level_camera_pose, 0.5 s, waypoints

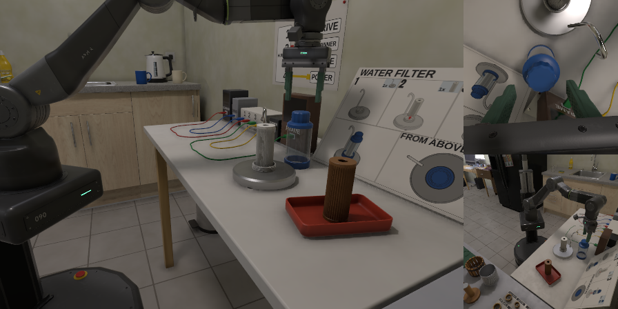R 187 72 723, 0 100 0, -87 0 49, 68. Camera 1033, 0 31 95, 100 -1 0
R547518431500600500413500549068

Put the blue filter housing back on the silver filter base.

R547526431500600500413500549068
